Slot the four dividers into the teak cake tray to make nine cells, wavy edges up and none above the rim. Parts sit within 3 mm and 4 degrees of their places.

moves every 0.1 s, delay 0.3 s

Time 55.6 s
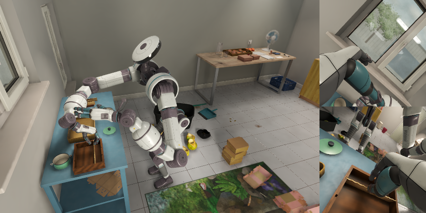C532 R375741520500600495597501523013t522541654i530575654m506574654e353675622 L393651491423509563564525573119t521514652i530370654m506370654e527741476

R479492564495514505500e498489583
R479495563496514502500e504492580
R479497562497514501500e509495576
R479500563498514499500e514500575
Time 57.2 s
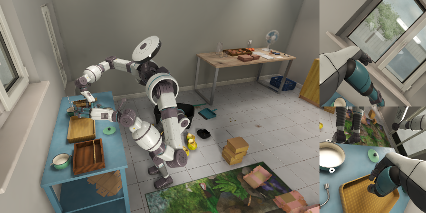C532 R340735620476596487582512444013t522541654i530575654m506574655e376666738 L393651491423510563564525573119t521514652i530370654m506370654e527741476

R473503560499514497500
R471506560500514495500
R469509559501514493500
R467511558502514491500
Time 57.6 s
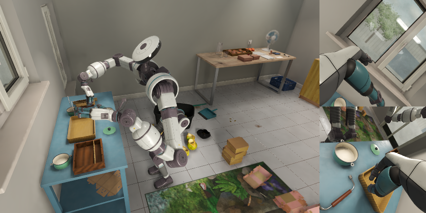C532 R329735645476596487569508428013t522541654i530575654m506574655e391663752 L393651491423510563564525573119t521514652i530370654m506370654e527741476

R466512556503514489500
R467513552504514489500e490500493
R470515546505512490500
R476516535505509493500
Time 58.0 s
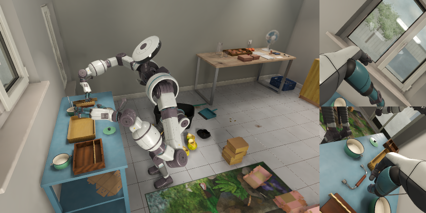C532 R317738669483598491554502416013t522541654i530575654m506574655e397664757 L393651491423510563564525573119t521514652i530370654m506370654e527741476

R482517525504507494500
R489514514503504497500
R495509507502502498500
hold
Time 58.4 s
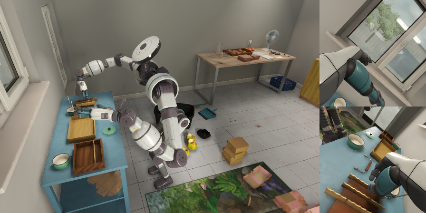C532 R306742687496600497541499409013t522541654i530575654m506574655e393665753 L393651491423510563564525573119t521514652i530370654m506370654e527741476

hold
hold
R499500500
hold
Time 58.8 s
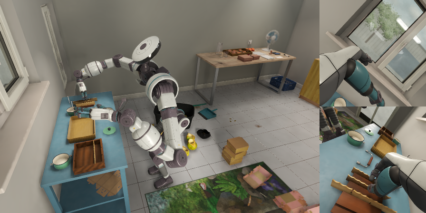C532 R303748692501600500536499407013t522541654i530575654m506574655e390666751 L393651491423510563564525573119t521514652i530370654m506370654e527741476

R499501500
R499502500
R498505501500499501500
R497508501
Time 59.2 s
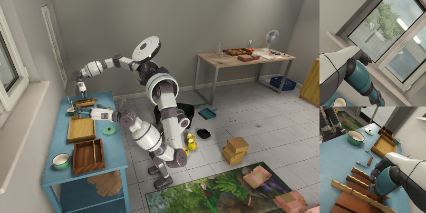C532 R303747692500600500536500407013t522541654i530575654m506574655e390666751 L393651491423510563564525573119t521514652i530370654m506370654e527741476

R497513501
R498517500500499500500
R499518501
R500515500
